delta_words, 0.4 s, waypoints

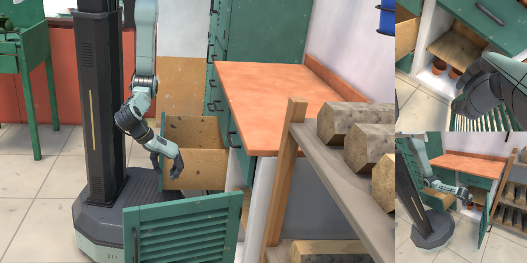R -71 723 1124, 1 100 8, 100 -2 5, 28, tips 19 33 149, 27 79 150, 5 80 150, -16 80 145. Camera 1364, 3 44 90, 100 -6 0

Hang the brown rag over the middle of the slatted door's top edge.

R right 64 down 5 away 132 tipaway 3 ccw 19 tipleft 5 close 1t500501500i500500500m500500500r500500500
